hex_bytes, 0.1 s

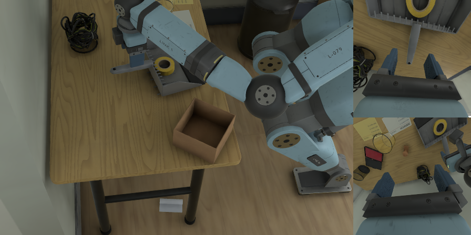R -31 712 1045, 0 100 0, 1 0 -100, 94. L -78 908 867, 0 100 0, 37 0 -93, 63. Camera 1011, 4 81 58, 100 -5 0

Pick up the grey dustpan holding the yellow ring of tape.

8008008008008008000008007FF820800800800546
